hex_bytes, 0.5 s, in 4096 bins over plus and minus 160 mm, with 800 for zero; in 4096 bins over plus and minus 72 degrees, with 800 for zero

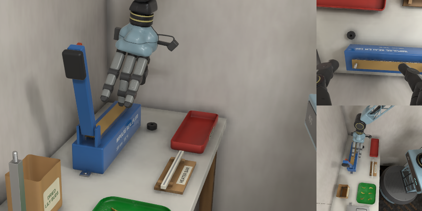R -54 460 1267, -11 99 5, -27 2 -96, 133, tips 0 -80 176, 30 125 157, 0 76 178, -30 125 157. Base. Camera 1428, 1 37 93, 100 -3 0

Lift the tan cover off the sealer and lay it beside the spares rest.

7B58237E67A96B9DA755380087F809800800800800724803800800800800800800
